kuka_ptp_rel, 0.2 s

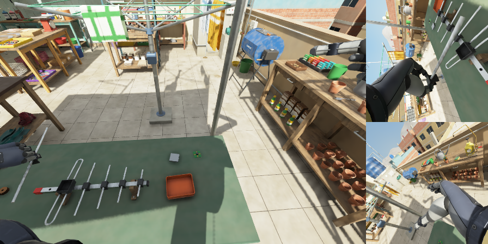R joints 127 63 -78 140 -116 97 -19, 460 -210 634, 81 49 -33, 48 -87 -11, 96, tips 15 -12 123, 21 106 124, 4 106 125, -13 107 122, -28 104 102. L joints -39 46 65 93 101 -76 -113, 319 640 246, 58 32 -75, -48 88 0, 10, tips 15 -30 124, 15 -63 125, 7 -45 63, -10 -43 56, -22 -41 51. Torso joints 825. Base. Camera 131 16 721, 71 14 -69, 20 -98 0

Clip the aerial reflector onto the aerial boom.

R: PTP_REL {A1 -0.05, A2 0.09, A3 -0.02, A4 0.10, A5 -0.05, A6 -0.04, A7 0.03}
L: PTP_REL {A1 -0.56, A2 -2.32, A3 -1.64, A4 -5.02, A5 2.99, A6 -4.47, A7 -12.32}
L: GRIP(0.0)
